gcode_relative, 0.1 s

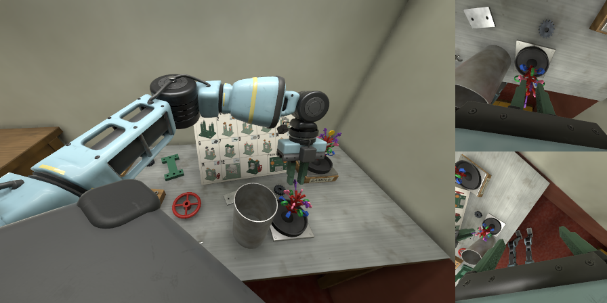R 535 -257 384, 0 0 -100, 0 -100 0, 110. L 516 54 168, -25 -22 -94, 65 -76 0, 21. Base. Head 36 41. Camera 172 50 522, 61 44 -66, 59 -81 0

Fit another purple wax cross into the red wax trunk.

T2 G91 G1 X5.7 Y6.8 Z9.4 A0.0 B0.0 C0.5 S20.9
